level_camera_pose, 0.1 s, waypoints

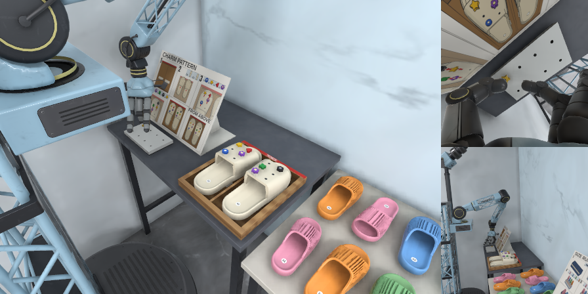R -301 558 915, 1 99 -15, 4 -15 -99, 26, tips 0 -26 158, 30 124 157, 0 23 160, -30 124 158. Camera 1399, 1 61 80, 100 -1 0
R425640479501599485504485401026t500500500i500500500m500500500r500500500

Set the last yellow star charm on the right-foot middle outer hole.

R422643482503599486512486402027t500499501r500502498
